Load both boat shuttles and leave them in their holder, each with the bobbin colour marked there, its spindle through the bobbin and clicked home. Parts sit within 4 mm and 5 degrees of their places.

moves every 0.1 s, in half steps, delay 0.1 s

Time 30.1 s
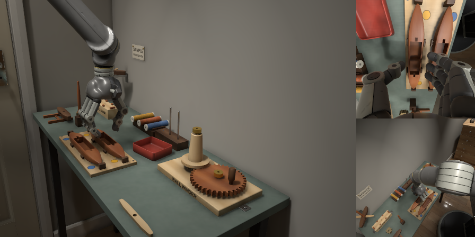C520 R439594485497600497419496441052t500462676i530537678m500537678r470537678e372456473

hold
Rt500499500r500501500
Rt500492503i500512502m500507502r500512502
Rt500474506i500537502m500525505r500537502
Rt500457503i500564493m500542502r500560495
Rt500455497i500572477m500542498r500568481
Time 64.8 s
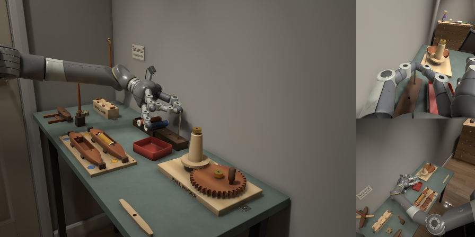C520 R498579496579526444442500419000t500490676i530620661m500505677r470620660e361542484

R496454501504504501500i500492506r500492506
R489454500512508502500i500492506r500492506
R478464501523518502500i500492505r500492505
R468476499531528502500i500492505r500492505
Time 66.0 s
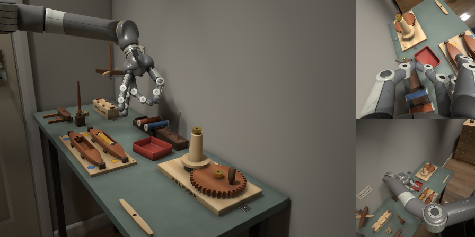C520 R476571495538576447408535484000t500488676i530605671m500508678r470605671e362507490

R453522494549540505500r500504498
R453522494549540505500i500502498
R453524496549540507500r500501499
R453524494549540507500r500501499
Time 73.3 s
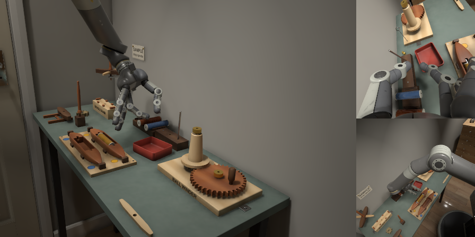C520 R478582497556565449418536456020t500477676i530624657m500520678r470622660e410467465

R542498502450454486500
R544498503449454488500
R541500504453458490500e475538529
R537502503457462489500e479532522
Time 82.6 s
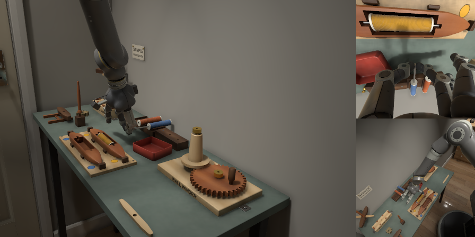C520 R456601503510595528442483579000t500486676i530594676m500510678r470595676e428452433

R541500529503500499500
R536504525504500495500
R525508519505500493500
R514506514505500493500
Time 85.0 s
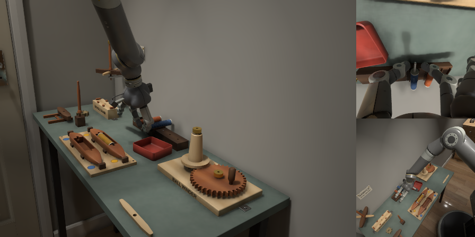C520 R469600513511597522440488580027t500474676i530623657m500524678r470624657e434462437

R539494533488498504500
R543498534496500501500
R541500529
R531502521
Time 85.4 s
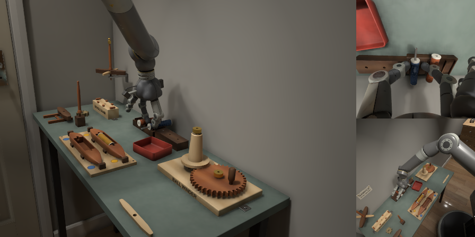C520 R477599518508599515440493580027t500474676i530624657m500524678r470624657e435469440

R518502515
R508502507
hold
hold
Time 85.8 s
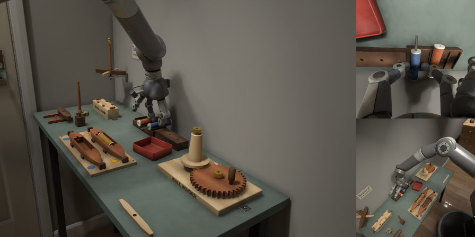C520 R481600522508599515440493580027t500474676i530624657m500524678r470624657e436473442

hold
Rt500505500m500494500
hold
Rt500505500m500494500
Rt500505500m500494500
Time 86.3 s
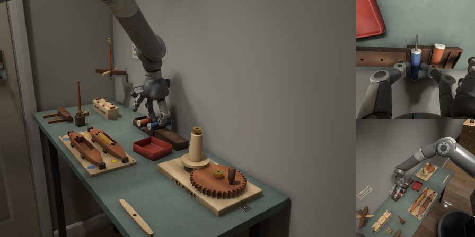C520 R481600522508599515440493580018t500478676i530624657m500520678r470624657e436473442

Rt500505500m500494500
Rt500504498i500500501m500492497r500500501
R500498500t500504498i500498502m500492496r500497503
R498494499t500507498i500495504m500490496r500495505
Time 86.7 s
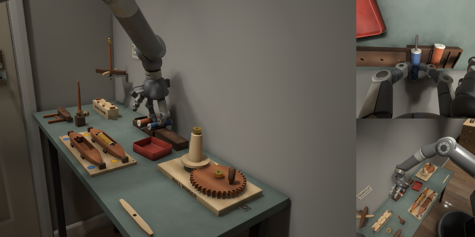C520 R481599522508599515440493580014t500479676i530625657m500517679r470625657e436473442

R493484495i500494505r500497503
R487474489500496500500i500496504
R475472481500486500500i500497503
R462472470500476500500e501460460
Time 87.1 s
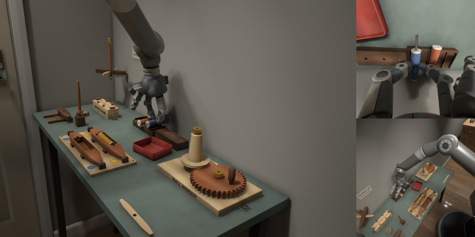C520 R479596520508598515438493578013t500480676i530619662m500517678r470620661e436470440

R447476458500464500500i500501499
R433482449502450501500
R426488444502442501500i500500499r500500499
R425492442500440500500
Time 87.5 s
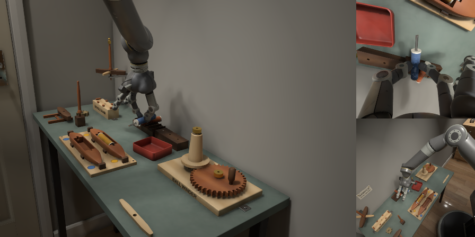C520 R464591509503598519413493550013t500480676i530619662m500517678r470619662e436458427

R423496441499440502500i500498501r500501499
R423500441499438502500
R423502441501438503500
R423502441501440503500
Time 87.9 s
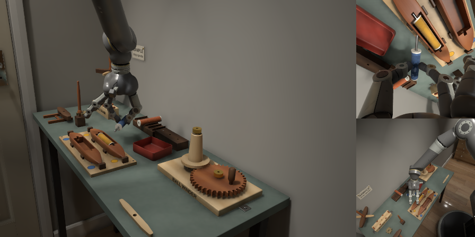C520 R449590497495598518401493510013t500480676i530617663m500517678r470616664e436453418

R425504442500440500500
R425508444500440500500
R428510447499444502500
R436510452499450502500
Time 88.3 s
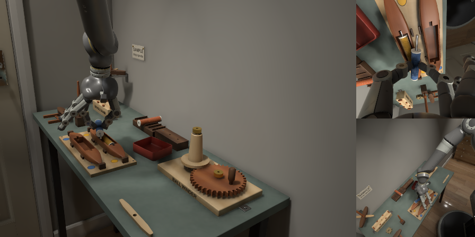C520 R430592483487598514409494460013t500480676i530617663m500517678r470617664e437450407

R451510464499460502500
R468506478501474503500
R483504488500486500500
R494502494
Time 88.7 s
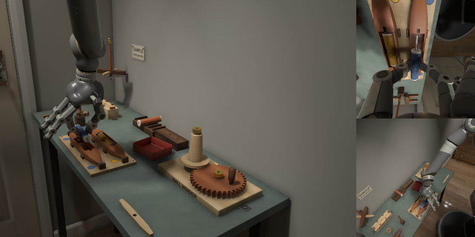C520 R422593477484598511420494441013t500480676i530617663m500517678r470617664e437450405

R498500499499500502500
hold
hold
hold
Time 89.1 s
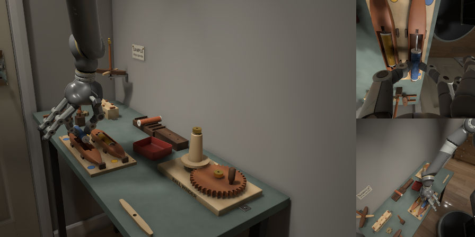C520 R422593477483598511420493440013t500480676i530617663m500517678r470617664e437451405

hold
hold
R501504496509500505500
R503508492516500510500
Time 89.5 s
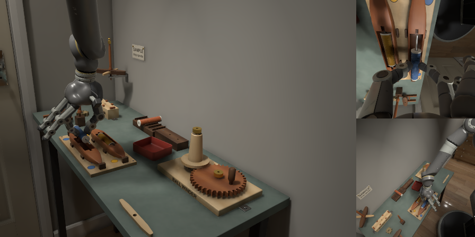C520 R422593477483598512420493440013t500480676i530617663m500517678r470617664e437451405

R505510491516500510500
R504512495510500508500
R503512497
R505510493
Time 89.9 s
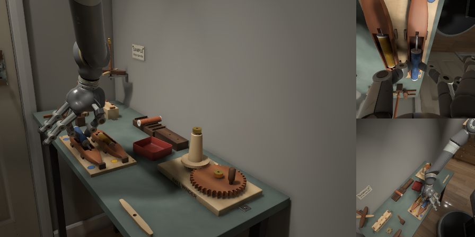C520 R423596476476595521420493440013t500480676i530617663m500517678r470617664e442457395

R508504490
R508502488
R508502488
R507502487
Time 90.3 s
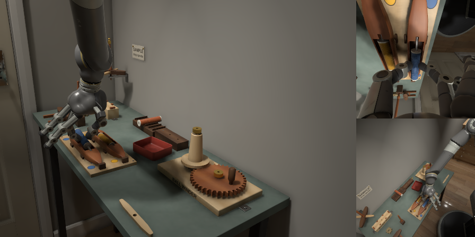C520 R424597474476595521420493440013t500480676i530617663m500517678r470617664e443458393

R508502488
R508502490
R505502493497500497500
R503502497493500495500
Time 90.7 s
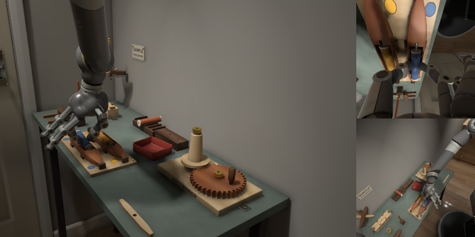C520 R426598471477595520420493440013t500480676i530617663m500517678r470617664e443458392

R500502500493500495500
R500502500495500496500
R500502500497500497500
hold
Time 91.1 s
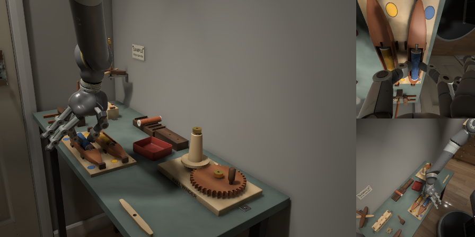C520 R426598471480597517420494440013t500481676i530617663m500517678r470617664e442455396

hold
Rt500505498m500493498r500502498
Rt500502499m500498499r500501499
Rt500499500m500501500r500501500
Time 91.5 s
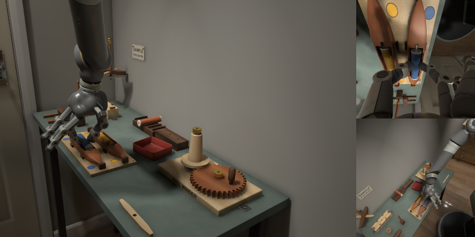C520 R426598471480597516420494440013t500481676i530617663m500517679r470616665e441455397

Rt500497500m500502499
Rt500496500m500503500
Rt500494500m500505500r500501500
Rt500494500i500504497r500504497
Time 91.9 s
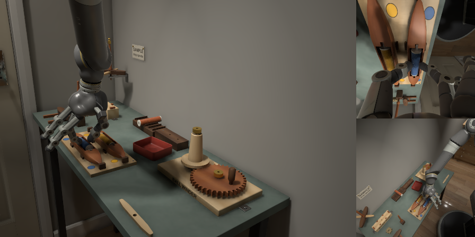C520 R426598471480597516420494440019t500478676i530617663m500521678r470617664e442455397

Rt500497500i500506496m500502500r500505495
Ri500506495r500505495
Rt500501500r500505496
Ri500501499r500503497
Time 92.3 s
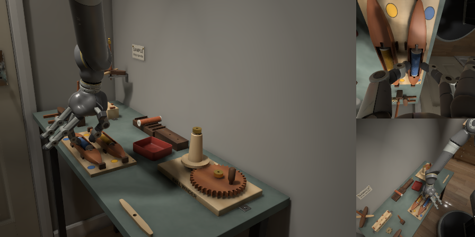C520 R426598471480597516420494440024t500475676i530622659m500522678r470618663e442455397

Ri500505496r500504497
Ri500505496r500505496
Rt500504500m500495499r500506494
R500492500t500505500m500494499
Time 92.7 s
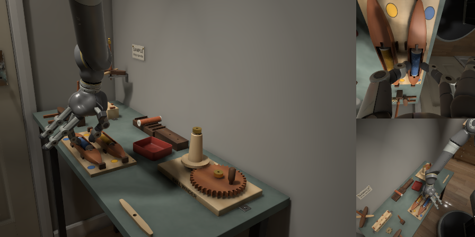C520 R426598471480597516420494440023t500476676i530624657m500522678r470622660e442455397

R501486498m500494500
R508480490501500498500t500505500m500495500
R519480481503502497500t500505500m500496500
R529484472506502496500t500505500m500495500
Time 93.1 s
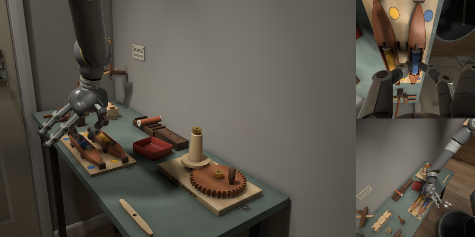C520 R428595470481597517420495440010t500482676i530623659m500515678r470624657e440453395

R536490464506502494500t500505500m500495500
R538496458506500496500t500505500m500495500
R532504458503500499500t500505500m500495500
R524512468t500505500m500496500
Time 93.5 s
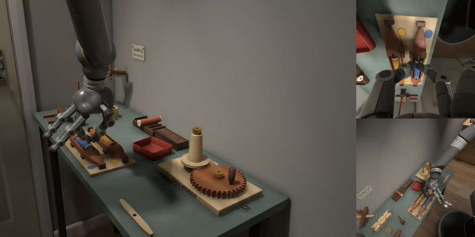C520 R435593462484597521419500441000t500487676i530623659m500510678r470624657e438451385

R513520481t500505498i500501499m500491496r500499501
R504520495t500509496i500494505m500486493r500495505
R499516504t500503499i500490508m500494498r500493506
R496508505i500494505r500492506
